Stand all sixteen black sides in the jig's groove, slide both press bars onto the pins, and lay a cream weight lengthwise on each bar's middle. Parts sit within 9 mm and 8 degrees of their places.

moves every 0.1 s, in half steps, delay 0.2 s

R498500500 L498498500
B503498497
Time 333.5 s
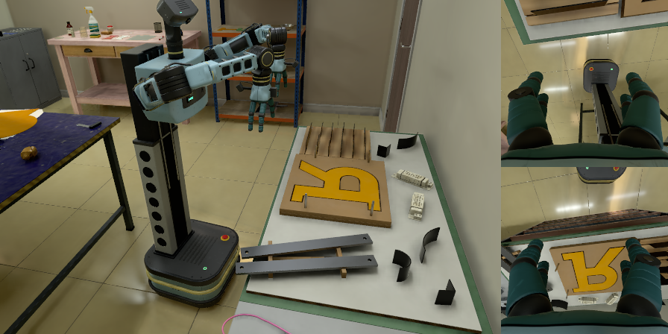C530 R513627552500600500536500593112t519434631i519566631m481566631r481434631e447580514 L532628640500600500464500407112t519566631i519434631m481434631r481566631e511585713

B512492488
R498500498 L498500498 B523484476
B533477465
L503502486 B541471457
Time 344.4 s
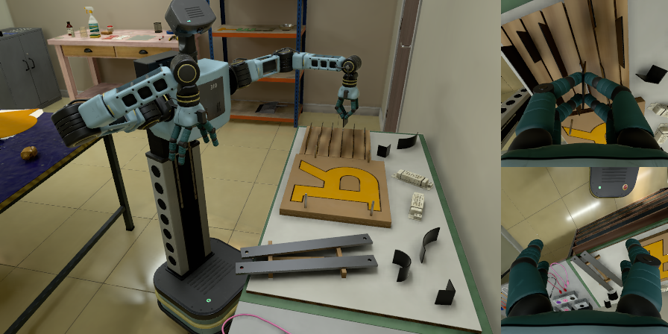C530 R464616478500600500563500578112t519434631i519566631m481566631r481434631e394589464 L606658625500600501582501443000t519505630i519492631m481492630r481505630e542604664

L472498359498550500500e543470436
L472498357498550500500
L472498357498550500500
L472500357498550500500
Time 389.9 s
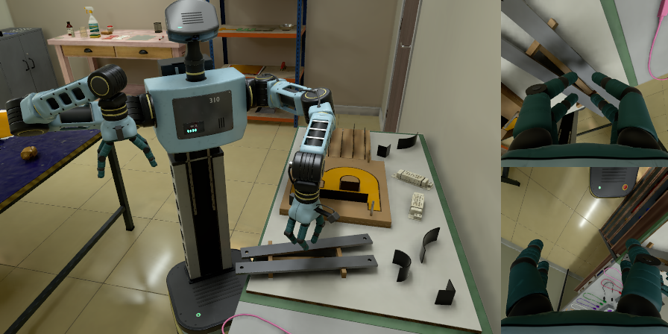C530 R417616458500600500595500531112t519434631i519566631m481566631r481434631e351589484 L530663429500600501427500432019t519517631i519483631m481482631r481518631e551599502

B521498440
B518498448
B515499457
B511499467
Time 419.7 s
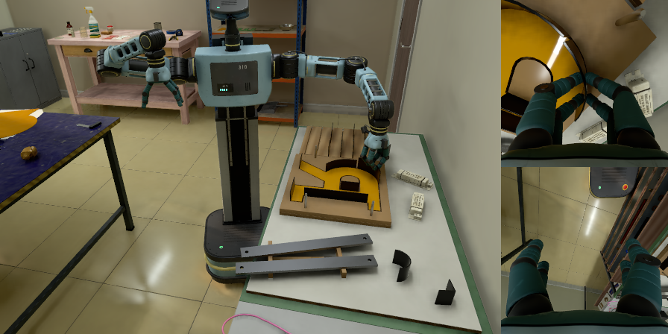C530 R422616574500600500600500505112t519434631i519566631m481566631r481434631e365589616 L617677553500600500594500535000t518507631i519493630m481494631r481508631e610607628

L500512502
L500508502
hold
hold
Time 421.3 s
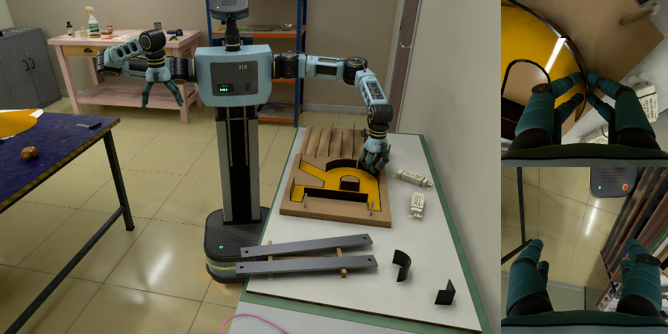C530 R422616574500600500600500505112t519434631i519566631m481566631r481434631e365589616 L617680553500600500594500535009t518512631i519488631m481489631r481513631e610608627

Lt500503500i500497500m500496500r500503500
L500490502
L500480502t500503500i500496500m500497500r500503500
L500460502
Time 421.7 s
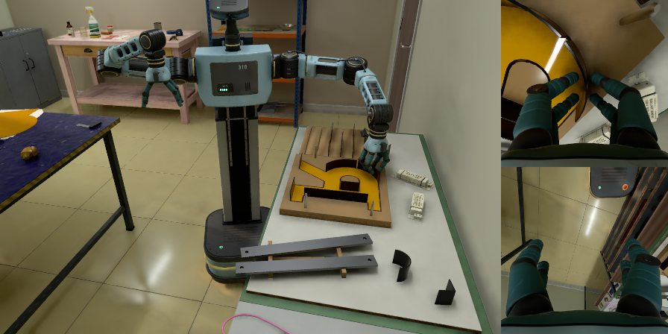C530 R422616574500600500600500505112t519434631i519566631m481566631r481434631e365589616 L617680553500600500594500535017t518517631i519483631m481483631r481517631e610608627

L500442504500502500500
L503430514500508500500
L511428529500516500500
L518438545500528500500
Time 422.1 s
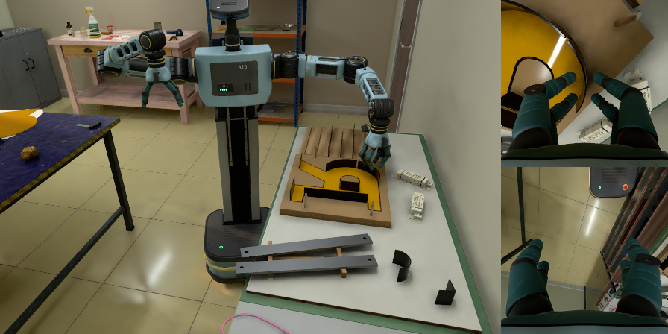C530 R422616574500600500600500505112t519434631i519566631m481566631r481434631e365589616 L617672553500600500594500534022t518519631i519481631m481481631r481519631e611606629

L525454559500536500500
L531470569500544500500
L533484576502548500500
L533492576502548500500
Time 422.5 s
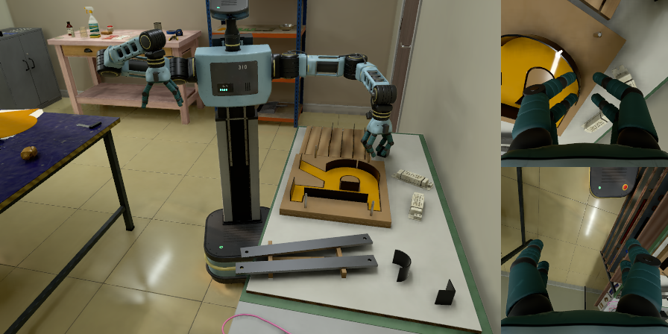C530 R422616574500600500600500505112t519434631i519566631m481566631r481434631e365589616 L621664561500600500599500517022t518519631i519481631m481481631r481519631e613605638

L531496573502546500500
L529500567500542500500
L525502557500536500500
L520502545500528500500
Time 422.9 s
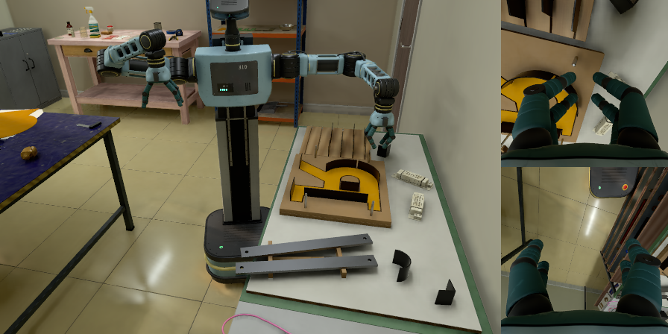C530 R422616574500600500600500505112t519434631i519566631m481566631r481434631e365589616 L626663573500600500600500490022t518519631i519481631m481481631r481519631e613606649

L513504533500520500500
L507504522500514500500
L503504512
L502502508
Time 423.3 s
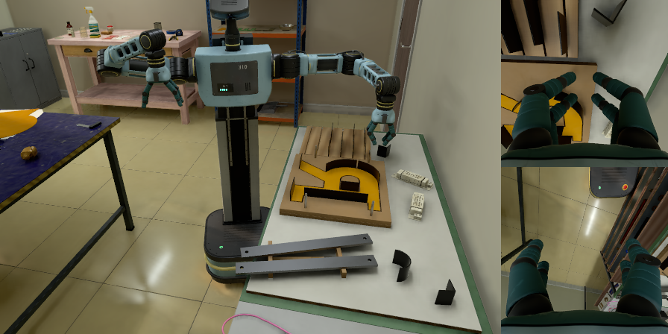C530 R422616574500600500600500505112t519434631i519566631m481566631r481434631e365589616 L629664579500600500597500477022t518519631i519481631m481481631r481519631e613606654

hold
hold
hold
L496500508
L493502516
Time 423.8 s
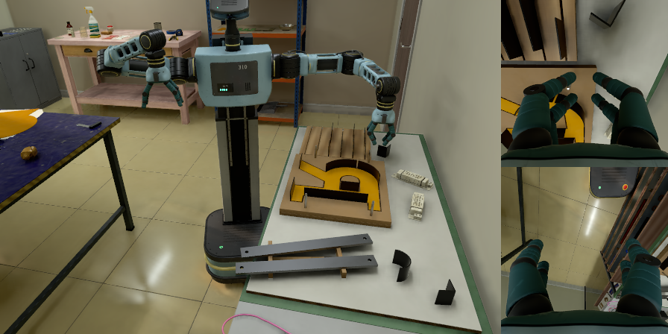C530 R422616574500600500600500505112t519434631i519566631m481566631r481434631e365589616 L629664580500600500597500475022t518519631i519481631m481481631r481519631e613606655

L487508531
L482514547e492508542
L475524565e487512559
L471532575e483514571
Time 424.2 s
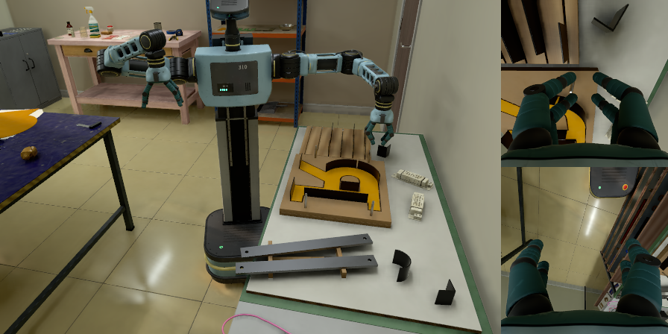C530 R422616574500600500600500505112t519434631i519566631m481566631r481434631e365589616 L628665583500600500597500475022t518519631i519481631m481481631r481519631e612607659

L471544573
L475554561
L484556539
L491552520t500495500i500504500m500506500r500494500
